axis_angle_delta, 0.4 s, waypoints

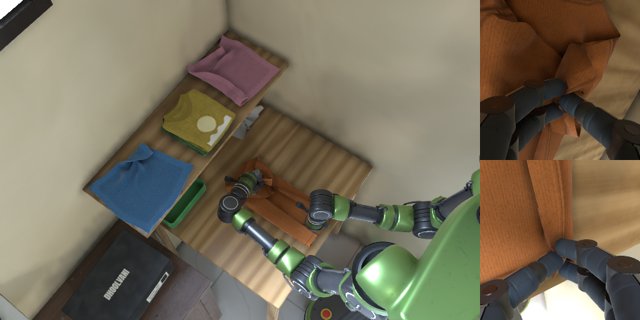R 391 23 832, 16 -52 -84, 24 -80 54, 0, tips 0 -6 145, 12 4 146, -12 5 147. L 629 129 850, 17 -56 -81, 41 -71 57, 0, tips 0 8 145, 12 -4 147, -12 -2 147. Base. Camera 60 567 2493, 37 -24 -90, -61 -79 -4

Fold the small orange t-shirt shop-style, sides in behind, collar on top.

right position: 0.0 0.1 -0.2; rotation: -0.95 -0.31 0.00 2.1; thumb: 0.0 3.1 -2.1; index: 0.0 -2.4 -1.4; middle: 0.0 -2.6 -1.6
left position: 0.0 0.2 -1.1; rotation: -0.93 0.03 0.37 2.3; thumb: 0.0 -3.1 -2.1; index: 0.0 2.6 -1.6; middle: 0.0 2.7 -1.6
base: 0.0 0.0 0.0
